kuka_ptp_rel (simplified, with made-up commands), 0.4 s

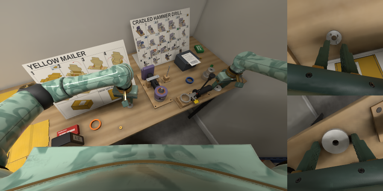R joints 78 55 -102 62 114 -74 19, 499 -480 12, 1 0 -100, -15 99 0, 64. L joints 60 26 -78 108 98 -116 110, 381 79 53, -1 0 -100, 10 99 0, 22. Torso joints 394. Base. Camera 115 -1 555, 51 -1 -86, -1 -100 0

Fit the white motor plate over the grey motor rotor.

R: PTP_REL {A1 0.35, A2 0.23, A3 0.05, A4 0.52, A5 0.17, A6 -0.56, A7 0.43}
R: GRIP(18.9)
L: PTP_REL {A1 -1.15, A2 5.85, A3 -0.18, A4 6.23, A5 -0.43, A6 0.73, A7 0.26}
